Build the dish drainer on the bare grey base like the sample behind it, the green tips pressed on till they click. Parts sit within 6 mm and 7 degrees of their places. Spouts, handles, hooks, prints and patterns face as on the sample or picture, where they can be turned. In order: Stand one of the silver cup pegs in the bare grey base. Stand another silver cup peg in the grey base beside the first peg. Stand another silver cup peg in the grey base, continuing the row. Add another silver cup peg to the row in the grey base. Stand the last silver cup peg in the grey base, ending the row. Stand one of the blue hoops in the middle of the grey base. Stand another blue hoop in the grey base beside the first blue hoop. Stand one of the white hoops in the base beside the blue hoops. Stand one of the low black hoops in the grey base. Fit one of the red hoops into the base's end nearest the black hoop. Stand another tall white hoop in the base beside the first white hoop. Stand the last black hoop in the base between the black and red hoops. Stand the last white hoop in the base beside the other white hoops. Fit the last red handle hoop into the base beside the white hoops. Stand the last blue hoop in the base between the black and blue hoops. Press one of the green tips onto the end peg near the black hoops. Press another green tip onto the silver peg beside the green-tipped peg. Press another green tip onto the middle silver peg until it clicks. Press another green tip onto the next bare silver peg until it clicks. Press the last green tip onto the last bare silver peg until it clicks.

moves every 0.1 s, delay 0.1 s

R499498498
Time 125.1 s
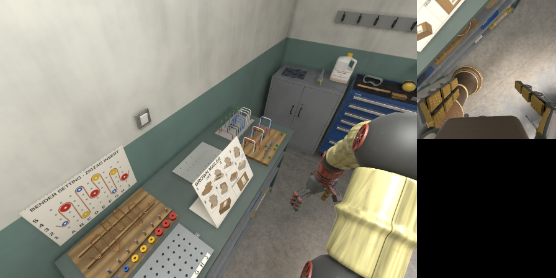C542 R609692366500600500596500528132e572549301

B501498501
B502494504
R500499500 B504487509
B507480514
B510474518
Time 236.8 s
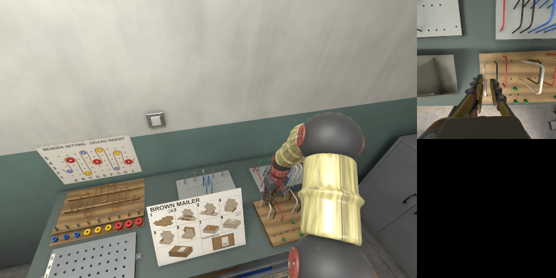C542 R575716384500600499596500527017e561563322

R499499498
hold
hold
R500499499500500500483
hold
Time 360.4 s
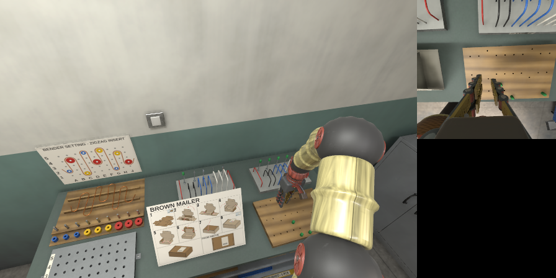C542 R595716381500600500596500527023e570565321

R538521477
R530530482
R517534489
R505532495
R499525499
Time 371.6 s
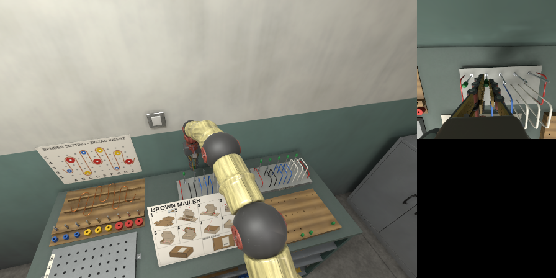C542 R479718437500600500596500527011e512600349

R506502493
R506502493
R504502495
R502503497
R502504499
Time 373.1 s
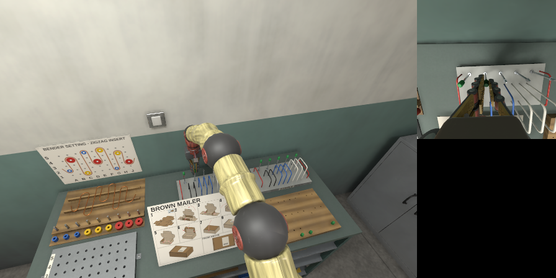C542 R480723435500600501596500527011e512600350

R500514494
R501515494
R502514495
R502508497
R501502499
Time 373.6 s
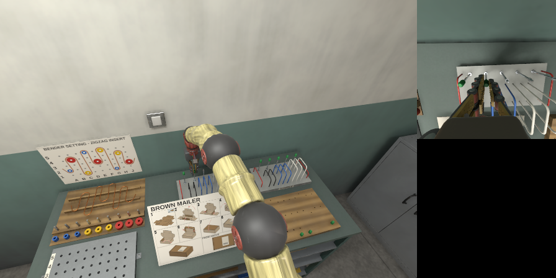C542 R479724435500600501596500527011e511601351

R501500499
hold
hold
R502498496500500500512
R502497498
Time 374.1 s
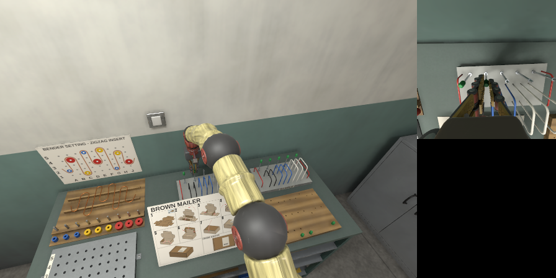C542 R480724434500600500596500527011e512600349

R501496499
hold
hold
hold
hold
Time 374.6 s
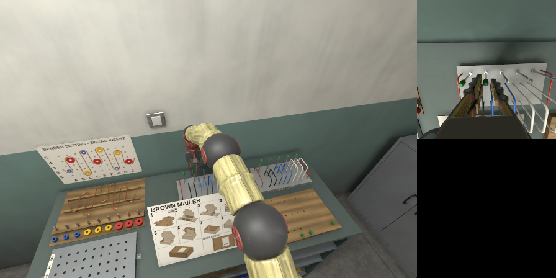C542 R480723433501600500596499527023e512600349

hold
R502488500
R502475499
R502459499
R506453497
R522457493
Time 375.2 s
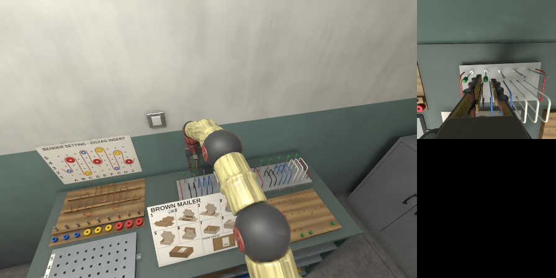C542 R480714433501600500596499527023e513594346

R539470487
R550487483
R553499482
R553506480
R552507480500500500500
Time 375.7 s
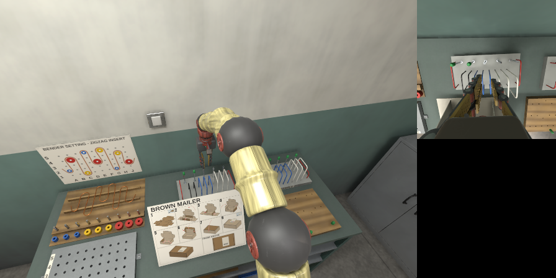C542 R500702428500600500596500527023e524579340

R552507478
R552507476
R551507475
R551507475
R550507474
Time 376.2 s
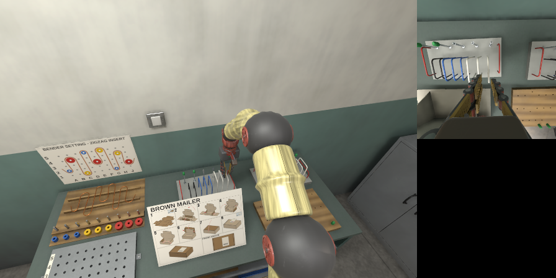C542 R527707417500600500596500527023e537572335

R549507474
R548508472
R548507472
R547507470
R547507469
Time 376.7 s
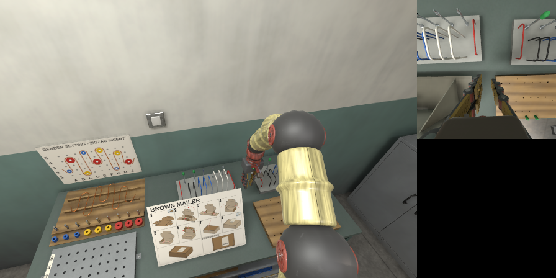C542 R554712403499600500596500527023e551568330

R546507468
R545507468
R544507468
R543508466
R543506465
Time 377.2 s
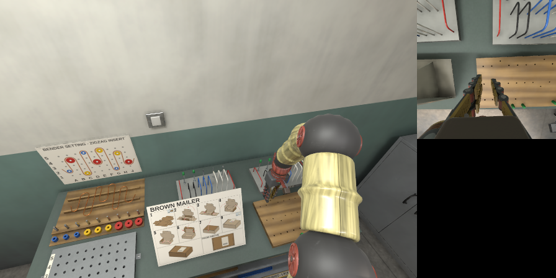C542 R579717387499600500596501527023e564566324

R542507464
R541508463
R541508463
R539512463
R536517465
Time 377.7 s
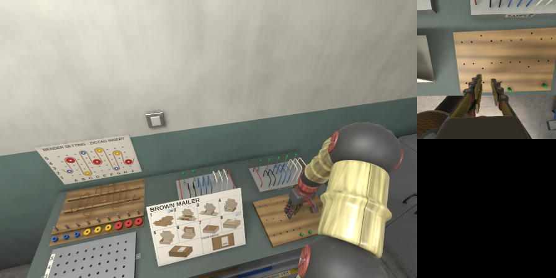C542 R603722369499600500596501527023e577566317

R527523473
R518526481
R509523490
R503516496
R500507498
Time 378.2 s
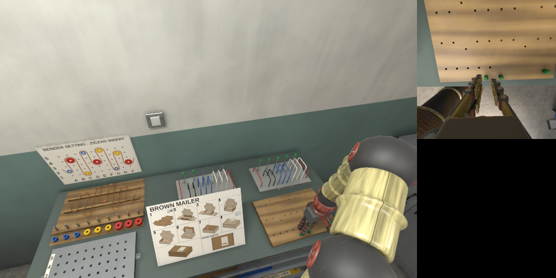C542 R616734357499600500596501527023e588573317

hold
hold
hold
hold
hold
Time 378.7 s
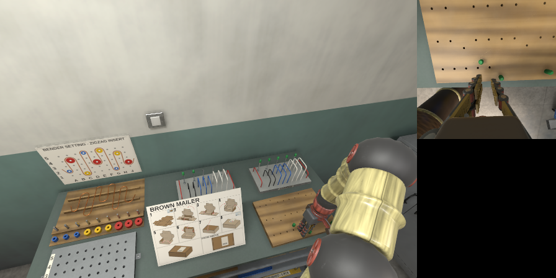C542 R616737357500600500596500527023e589575317

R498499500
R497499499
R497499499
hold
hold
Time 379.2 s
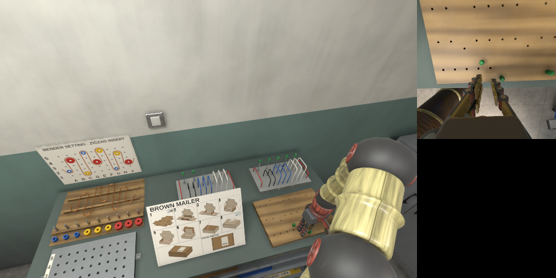C542 R616737357500600500596500527023e589575317

R505492500
R512487502
R521491505
R526499506
R521506505
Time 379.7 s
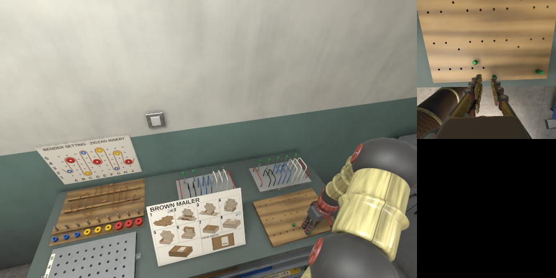C542 R623734359500600500596500527023e591574317

R512508502
R503505499
hold
hold
hold
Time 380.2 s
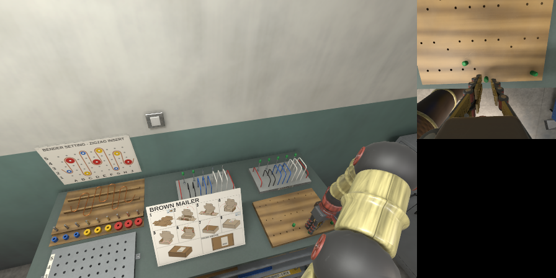C542 R627737360500600500596500527023e594578318

R499508499
R499517499
R499518498
R500512499
R499505498
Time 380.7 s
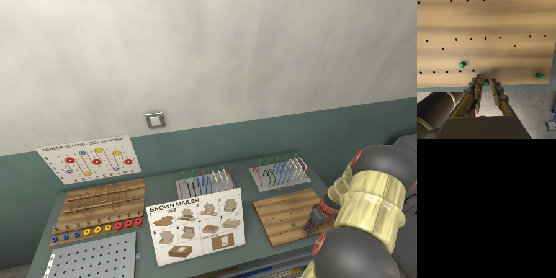C542 R627744360500600499596500527023e596582320

hold
hold
hold
R499499499500500500477
hold
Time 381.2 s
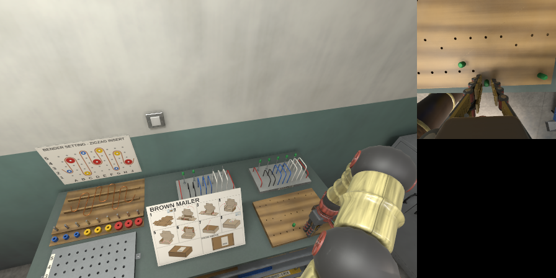C542 R627745360500600500596500527023e596584321

hold
hold
hold
hold
hold
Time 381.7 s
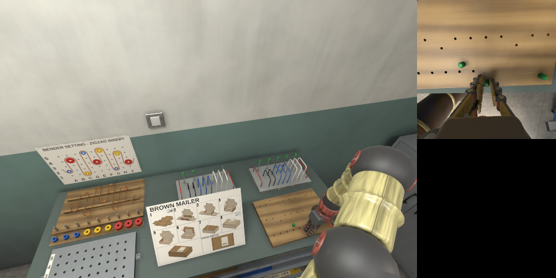C542 R627745360500600500596500527013e596584321

hold
hold
hold
hold
hold
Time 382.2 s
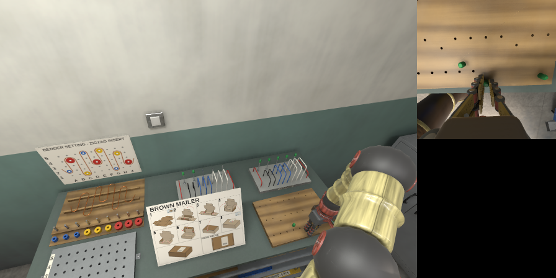C542 R627745360500600500596500527012e596584321

R497489501
R491479504
R479472512
R467473518
R460476524
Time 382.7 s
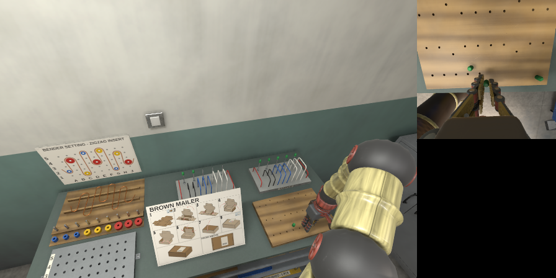C542 R620736364501600500596499527012e591578320

R456481527
R455484528
R455484528
R455484527
R455485526
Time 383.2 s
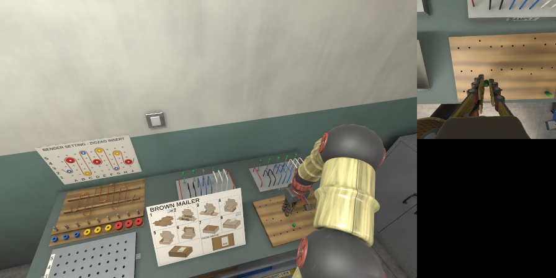C542 R597727378501600499596499527012e576572324

R454485527
R454485528
R455485529
R455485528
R455485527
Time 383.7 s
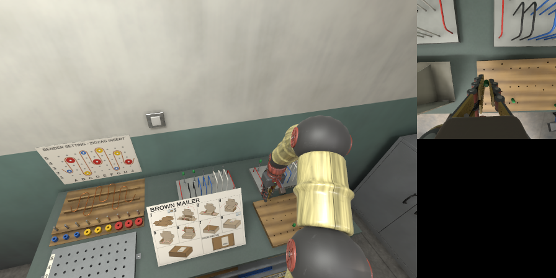C542 R572720393501600499596499527012e561569328

R454484527
R454485527
R454484528
R455485528
R455485528
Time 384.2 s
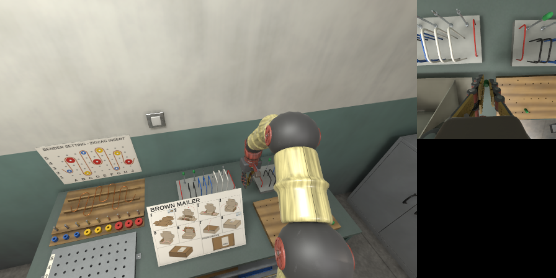C542 R548712408501600499596499527012e548570332

R455485527
R455484527
R455485527
R455485527
R455485528
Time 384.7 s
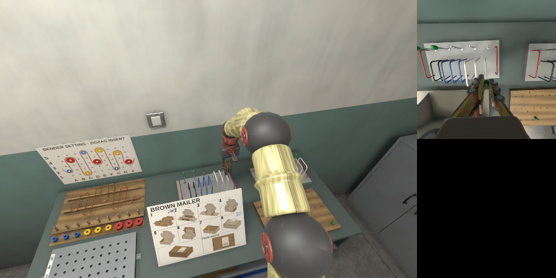C542 R523705423501600499596499527012e536574337

R455485528
R455488528
R456493527
R462509523
R470525518
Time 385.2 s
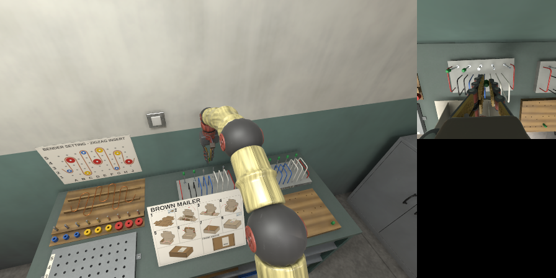C542 R499700438501600499596499527012e524584344

R485535509
R497535502
R503527498
R504517497
R502506498
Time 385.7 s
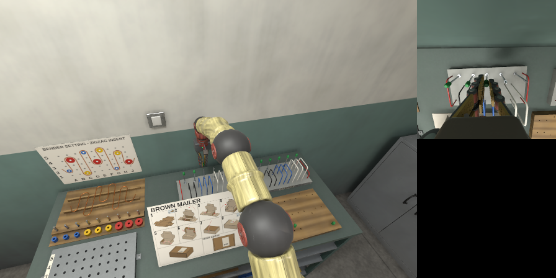C542 R492716441500600500596500527012e519598350

hold
hold
hold
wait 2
R503498499
R504498498
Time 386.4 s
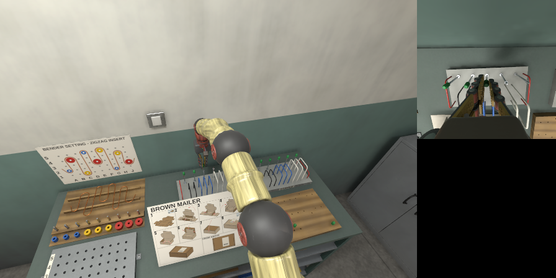C542 R492718441500600500596500527012e519599351

hold
hold
hold
R501500494
R501502490
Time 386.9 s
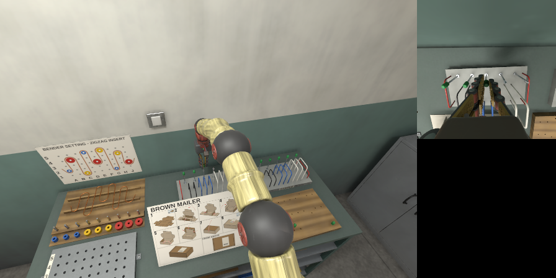C542 R493718441500600500596500527012e519599351

R502502490
R502502493
R501503496
R501504499
R501505499
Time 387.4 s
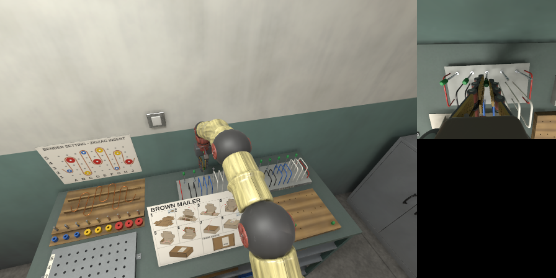C542 R493720437500600500596500527012e519597350

R502505498
R502503498
R502502498
hold
hold
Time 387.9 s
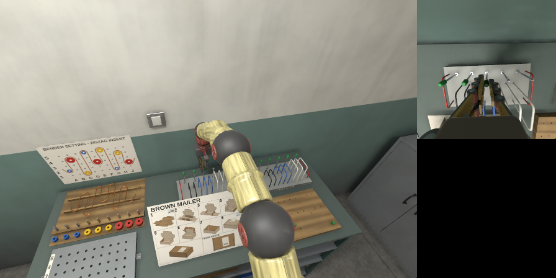C542 R493721438500600500596500527012e519599351

R502505498
R503508497
R504510496
R504512496
R504515495
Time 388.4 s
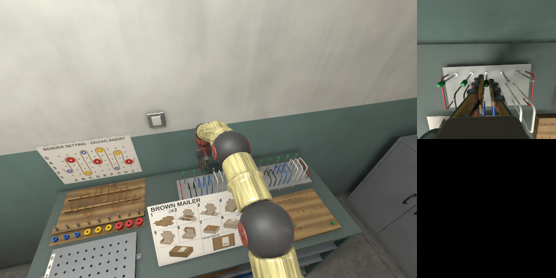C542 R493723438500600501596500527012e519599351

R504514496
hold
hold
R502507497
R501501499
